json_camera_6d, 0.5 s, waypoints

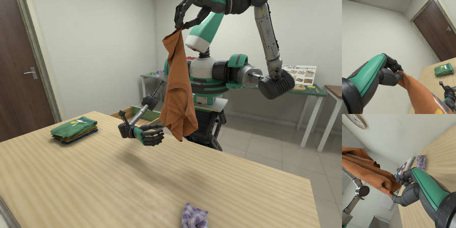R -48 68 706, 97 -23 -4, 5 39 -92, 40, tips 15 20 124, 21 75 125, 4 75 125, -12 76 122, -28 79 109. L 32 -279 504, -67 65 35, 73 66 18, 0, tips 16 -47 121, 22 -59 126, 4 -55 124, -12 -52 122, -28 -54 109. Base. Camera 1286, -1 -92 -38
{"right": {"position": [-0.048, 0.068, 0.706], "rotation": [-0.224, -0.894, -0.388, 0.054, 0.386, -0.921], "gripper": 0.040, "thumb": [0.015, 0.020, 0.124], "index": [0.021, 0.075, 0.125], "middle": [0.004, 0.075, 0.125], "ring": [-0.012, 0.076, 0.122], "little": [-0.028, 0.079, 0.109]}, "left": {"position": [0.032, -0.279, 0.504], "rotation": [0.113, -0.381, 0.918, 0.731, 0.658, 0.183], "gripper": 0.000, "thumb": [0.016, -0.047, 0.121], "index": [0.022, -0.059, 0.126], "middle": [0.004, -0.055, 0.124], "ring": [-0.012, -0.052, 0.122], "little": [-0.028, -0.054, 0.109]}, "base": [0.000, 0.000, 0.000]}

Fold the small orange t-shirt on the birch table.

{"right": {"position": [-0.008, 0.057, 0.704], "rotation": [-0.249, -0.886, -0.391, 0.070, 0.386, -0.920], "gripper": 0.043, "thumb": [0.015, 0.017, 0.124], "index": [0.021, 0.076, 0.125], "middle": [0.004, 0.075, 0.126], "ring": [-0.012, 0.077, 0.122], "little": [-0.028, 0.078, 0.109]}, "left": {"position": [0.033, -0.279, 0.504], "rotation": [0.113, -0.381, 0.917, 0.730, 0.658, 0.183], "gripper": 0.000, "thumb": [0.017, -0.057, 0.116], "index": [0.021, -0.048, 0.122], "middle": [0.004, -0.051, 0.123], "ring": [-0.013, -0.052, 0.122], "little": [-0.027, -0.054, 0.109]}, "base": [0.000, 0.000, 0.000]}
